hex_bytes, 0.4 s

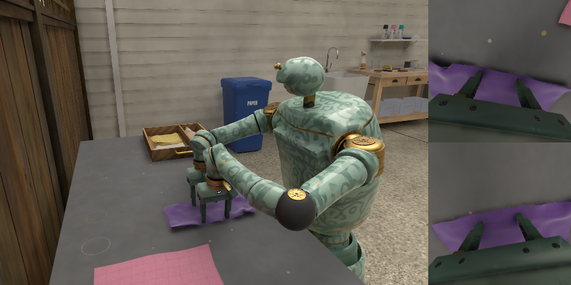R -34 547 939, 3 100 -8, 95 0 32, 69. L 2 547 838, -3 100 7, -95 -1 -32, 69. Base. Camera 563, 0 33 94, 100 0 0

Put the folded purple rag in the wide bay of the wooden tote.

8008017FC7EA8008036B68028028298008008006BA800800800
